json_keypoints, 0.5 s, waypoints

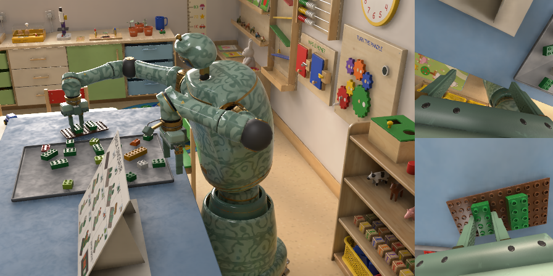R 597 -411 28, 0 0 -100, -99 -17 0, 31. L 393 300 164, 0 0 -100, 0 -100 0, 110. Base. Camera 819 1597 893, -35 -83 -43, -92 39 0
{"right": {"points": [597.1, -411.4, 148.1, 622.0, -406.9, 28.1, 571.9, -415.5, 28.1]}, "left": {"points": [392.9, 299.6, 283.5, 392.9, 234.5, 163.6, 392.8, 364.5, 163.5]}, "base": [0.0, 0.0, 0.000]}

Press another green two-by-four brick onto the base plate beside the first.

{"right": {"points": [596.9, -411.7, 148.1, 628.6, -406.2, 28.0, 564.7, -417.1, 28.1]}, "left": {"points": [393.1, 299.5, 283.3, 393.1, 234.5, 163.3, 393.0, 364.5, 163.3]}, "base": [-0.1, 0.0, 0.000]}
